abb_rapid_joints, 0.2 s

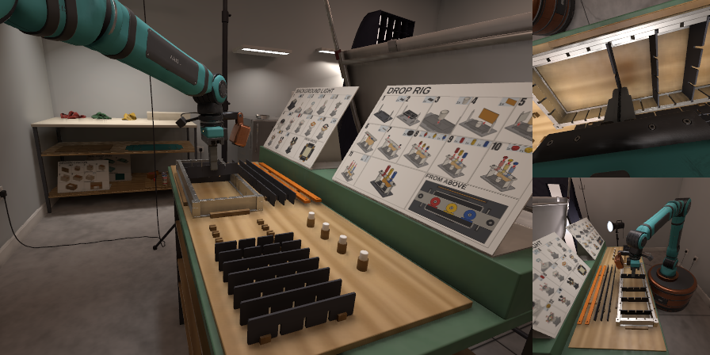R joints -38 11 94 -2 73 49, 626 432 90, 5 -1 -100, 17 98 0, 2. Camera 314 -360 299, 52 81 -27, 85 -53 5
MoveAbsJ [-38.1,11.1,93.8,-2.3,73.0,48.6], vmax, fine, tool0;
g_MoveTo 2.0;

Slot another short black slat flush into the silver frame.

MoveAbsJ [-38.1,11.2,94.3,-2.3,72.4,48.7], vmax, fine, tool0;
g_MoveTo 0.0;
